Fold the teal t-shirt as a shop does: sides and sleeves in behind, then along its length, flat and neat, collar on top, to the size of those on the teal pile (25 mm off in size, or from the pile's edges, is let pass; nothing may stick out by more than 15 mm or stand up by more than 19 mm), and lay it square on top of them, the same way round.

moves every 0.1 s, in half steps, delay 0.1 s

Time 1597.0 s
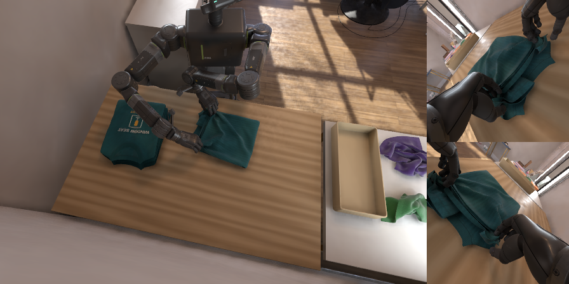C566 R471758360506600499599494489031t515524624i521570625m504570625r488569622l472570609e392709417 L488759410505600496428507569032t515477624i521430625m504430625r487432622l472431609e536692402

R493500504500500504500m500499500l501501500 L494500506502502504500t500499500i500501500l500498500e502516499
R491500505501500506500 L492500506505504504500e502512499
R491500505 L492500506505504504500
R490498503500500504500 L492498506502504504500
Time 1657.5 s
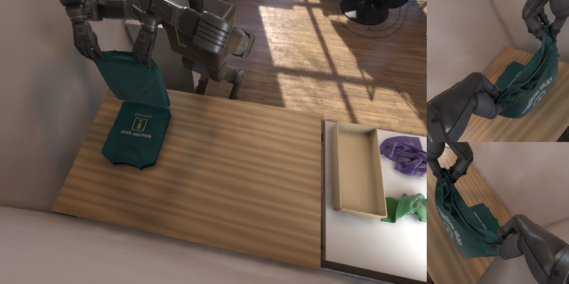C566 R377675426500600500523500403002t514534625i522549625m504552627r487549622l472549610e349677503 L428675418500600500550500587002t519468624i522450626m504452626r488453622l472413610e499615387

L504498498
hold
R502502499 L502502499
R502510499 L502510499
R502516499 L502518499
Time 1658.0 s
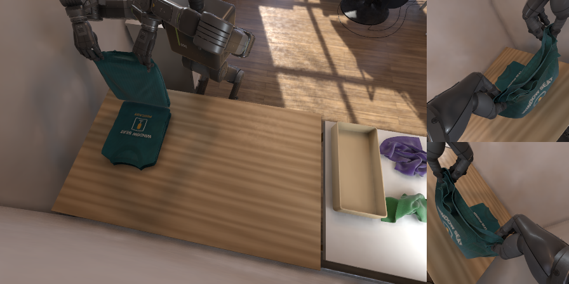C566 R377675426500600500523500403002t514534625i522549625m504552627r487549622l472549610e349677503 L428675418500600500550500587002t519468624i522450626m504452626r488453622l472413610e499615386

R503518496 L503520496
R503518496 L502520495
R502518495 L501520493e496504497
R502520490503500501500 L502520490502502499500e499506494
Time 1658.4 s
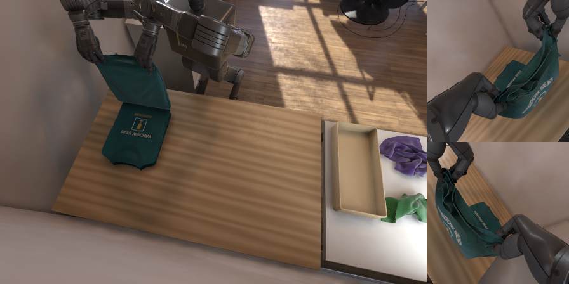C566 R377680425500600500523500403002t514534625i522549625m504552627r487549622l472549610e349678505 L428680417500600500550500587002t519468624i522450626m504452626r488453622l472413610e498616385

R501520484504500500500 L501520484504502500500
R498520479506500499500 L499522476506500499500
R497520472506500499500 L498522470506500499500
R496520471504502500500 L497518468506502499500
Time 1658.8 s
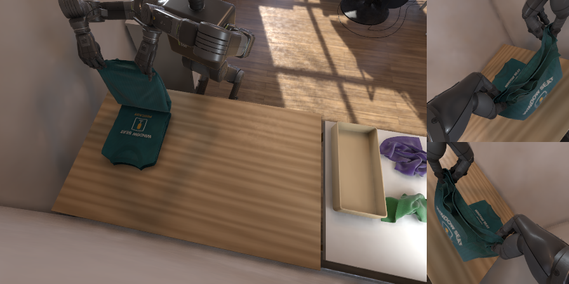C566 R376685422501600503523503403002t514534625i522549625m504552627r487549622l472549610e349680503 L427685414501600503551497586002t519468624i522450626m504452626r488453622l472413610e498619382

R498518471504502500500 L496516471506502499500
R498516471504500500500 L498516470504500500500
R497512468504500500500 L497516468504500500500
R497512468504500500500 L496514466504500500500
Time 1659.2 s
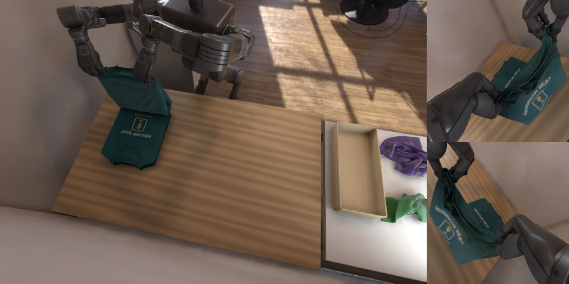C566 R375689416501600507523506403002t514534625i522549625m504552627r487549622l472549610e349683497 L426689407502600507551493585002t519468625i522450626m504452626r488453622l472413610e500624377

R496512466504502500500 L496512463504500500500
R497514468506502499500 L497512465504502500500
R497514468 L498514467506502499500
R498514470504500500500 L498514470506500499500
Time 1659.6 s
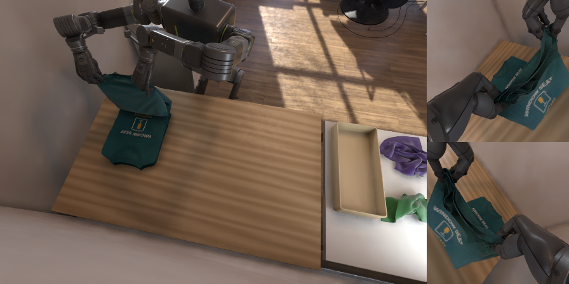C566 R374693408502599511522510403002t514534625i522549625m504551627r487549622l472549610e349684489 L425692400502599511552489585002t519468625i522450626m504453626r488453622l472413610e503629373

R498512471505502502500 L498514471504500500500e510514488
R499512473505502502500 L498514471504500500500e511512490
R499512476504500500500 L499514473504502500500
R499514478504500500500 L499514476504502500500
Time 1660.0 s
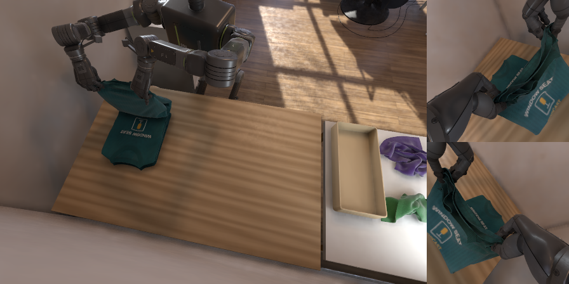C566 R373696402502599515521514403002t514533625i522549625m504551627r487549622l472549610e350686482 L424696393503599515552485584002t519469625i522450626m504453626r488453622l472413610e505632370

R498512479504502500500 L499512476504500500500
R499512480504502500500 L499512480504500500500
R500510482 L500510482
R501508484502500499500 L501510484503502501500
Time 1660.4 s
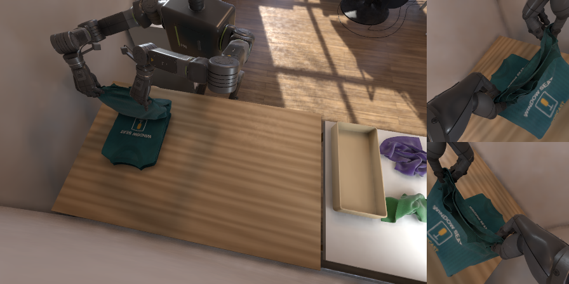C566 R372699398503598519521518404002t514533625i522549625m504551627r487549622l472549610e351687477 L423699388503598519553482583002t519469625i522450626m504453626r488453622l472413610e506636368

R500508487504500498500 L501508484504502500500
R500506491 L501506488
R502502495501500502500
L503498501
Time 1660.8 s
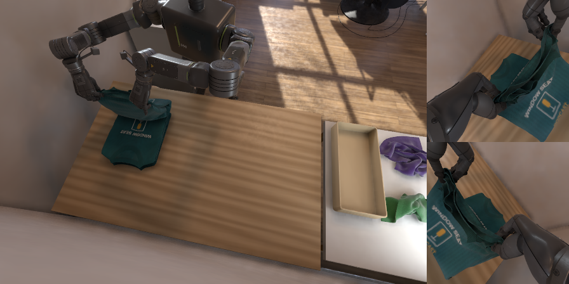C566 R371701395504598520521519404002t514533625i522549625m504551627r487549622l472549610e352687474 L422701385504598521553481582002t519469625i522450626m504453626r488453622l472413610e507639366

R504496503
hold
hold
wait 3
R502498495502500499500 L502500495
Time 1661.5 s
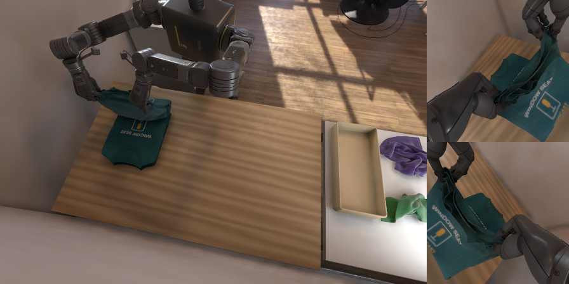C566 R371701395503598520521519404002t514533625i522549625m504551627r487549622l472549610e352687474 L422701385504598520553481582002t519469625i522450626m504453626r488453622l472413610e507639366

R502502487 L502502487502500499500
R501504481503502501500 L501504481504500498500
R500506479503502501500 L500506479
R498506479504500500500 L499508478503500501500
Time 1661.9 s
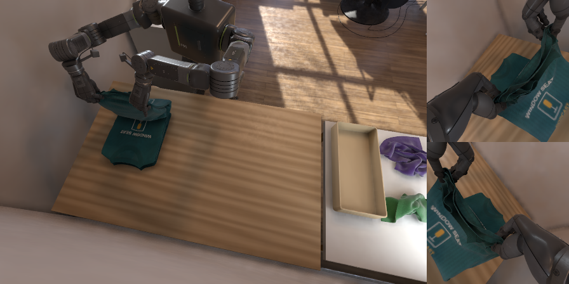C566 R371702393504598522520520404002t514533625i522549625m504551627r487549622l472549610e352687471 L422702383504598522553479582002t519469625i522450626m504453626r488453622l472413610e508640366

R498508479 L499510476504500500500
R499510476503500501500 L498510474504500500500
R499512476504502500500 L498512474504500500500
R500512475 L499512473504502500500
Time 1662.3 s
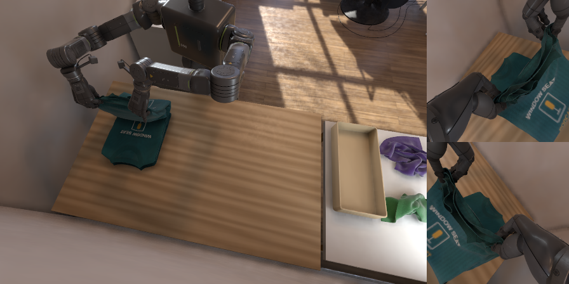C566 R370705388504597524521523405002t514533625i522549625m504551627r487549622l472549610e354688466 L421705378505597525553477582002t519469625i522450626m504453626r488453622l472413610e508643364

R500514475504500500500 L500514475504502500500e503508496
R499516473504500500500t506541480 L500516475504500500500e498512496
R499516476504502500500 L499516476504500500500e497518495
R498518479504502500500 L499520476506500499500e497520495
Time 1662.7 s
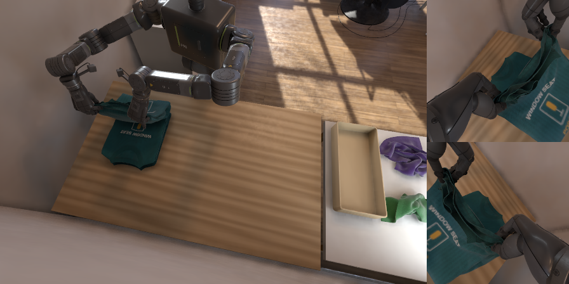C566 R370708382505596528520526406002t514533625i522549625m504551627r487549622l472549610e356688461 L420708372505596528553474580002t519469625i522450626m504453626r488453622l472413610e509646363

R498518479504500500500 L499518478e495518496
R501520481506500499500 L500518479504500500500e495518496
R501516484 L500518482504502500500
R501516486504500500500 L501518484504502500500
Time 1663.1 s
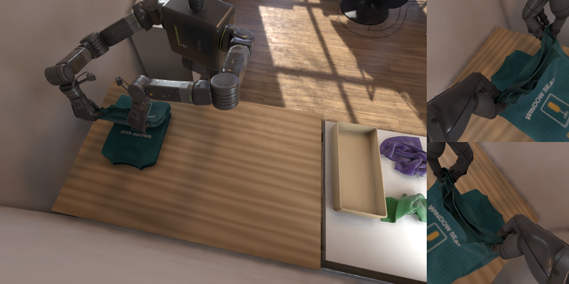C566 R369713377506595532520530407002t514533625i522549625m504551627r487549622l472549610e359688456 L419712367506595532553470579002t519469625i522450626m504453626r488453622l472413610e509650362

R500516487 L501516486504500500500
R501512488503500501500 L502514487
R501510493503502501500 L502512490502500499500
R503504496
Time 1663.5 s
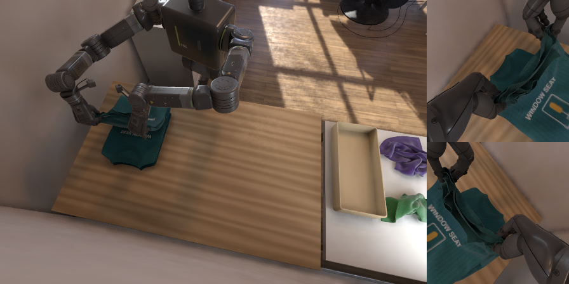C566 R368717374506594534520532408002t514533625i522549625m504551627r487549622l472549610e361688453 L419717364506594534554468578002t519469625i522450626m504453626r488453622l472413610e508653361

R502500499500500500500
R503498501
hold
hold
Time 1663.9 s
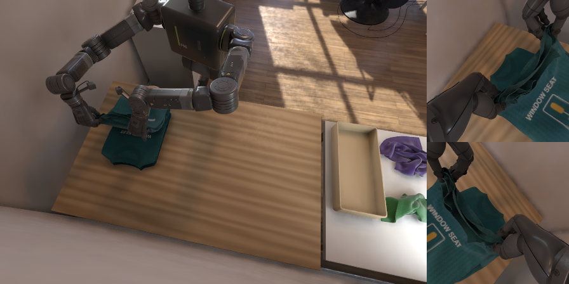C566 R368718374507593535520533408002t514533625i522549625m504551627r487549622l472549610e361688452 L419718363507593535554467578002t519469625i522450626m504453626r488453622l472413610e508654361

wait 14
R503496501
L503496501
Re498500496 Le500506500
R503496501e497506495 Le499510498
Re496512493 Le499514498
R503494501e497514490 L503494501e501514497
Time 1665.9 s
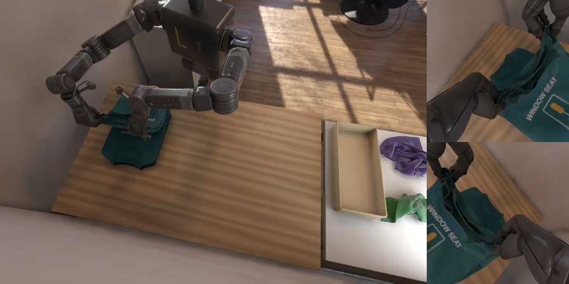C566 R368717373507594535519533408002t514533625i522549625m504551627r487549622l472549610e361690451 L419718363507593535554467578002t519469625i522450626m504453626r488453622l472413610e508656361

Re494518489 L503494501e501518497
Re494520489 Le500520496
R502496504e493522488 Le500522496
Re495520487 Le500520496
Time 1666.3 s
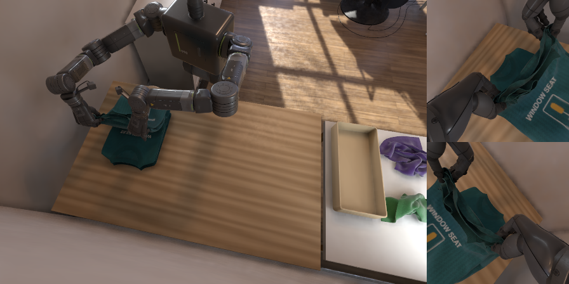C566 R368718373507593535520533408002t514533625i522549625m504551627r487549622l472549610e359693450 L419718363507593535554467578002t519469625i522450626m504453626r488453622l472413610e508659360

Re494522485 Le500522496
Re494522485 Le499524494
R503496501e493522483 Le499526494
Re493522483 Le497526495
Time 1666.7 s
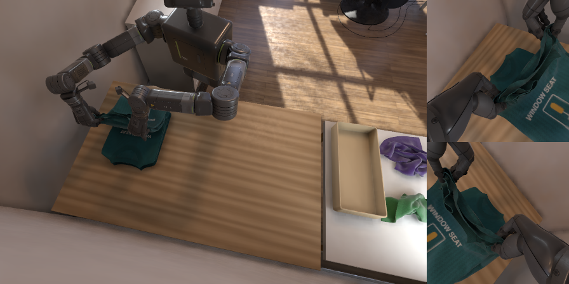C566 R368717374507594535520533408002t514533625i522549625m504551627r487549622l472549610e358698448 L419717363507594535554467578002t519469625i522450626m504453626r488453622l472413610e509664359

R503496501502500499500e495526482 Le496526493
Re495524482 Le496526493
R503498501e493524483 Le496526493
Re494522485 L503498501e494522494
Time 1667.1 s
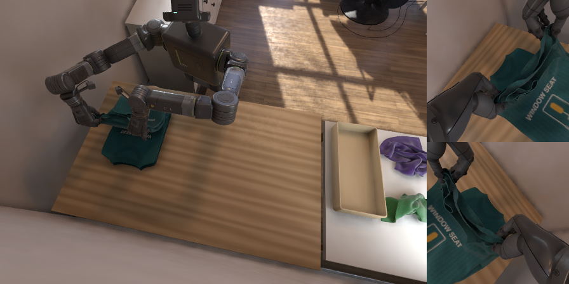C566 R368717374507593535520533408002t514533625i522549625m504551627r487549622l472549610e356703444 L419717363507594535553467578002t519469625i522450626m504453626r488453622l472413610e508669358

Re496516488 L503500501502500499500e495518496
Le494514497
R504500503
hold
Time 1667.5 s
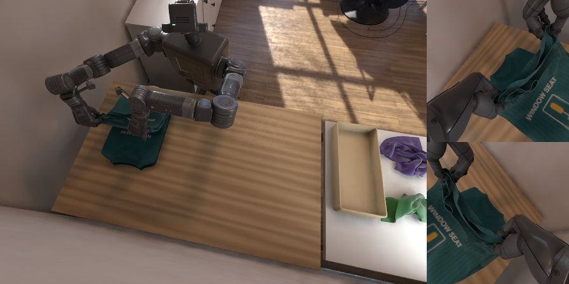C566 R368717374507593535520533408002t514533625i522549625m504551627r487549622l472549610e355707442 L419717363507593535553467578002t519469625i522450626m504453626r488453622l472413610e508673357

hold
hold
hold
hold
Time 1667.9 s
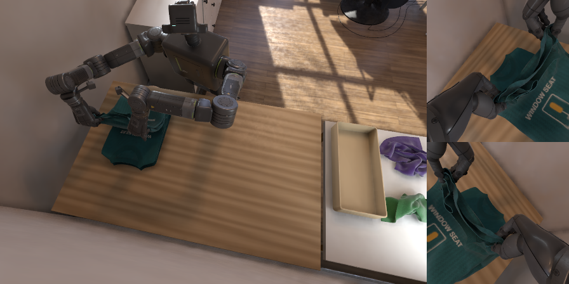C566 R368717374507593535520533408002t514533625i522549625m504551627r487549622l472549610e355707442 L419717363507593535553467578002t519469625i522450626m504453626r488453622l472413610e508673357

hold
hold
R503498501
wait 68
R503500496498500501500 L501500497498500501500
R501504493 L501504493
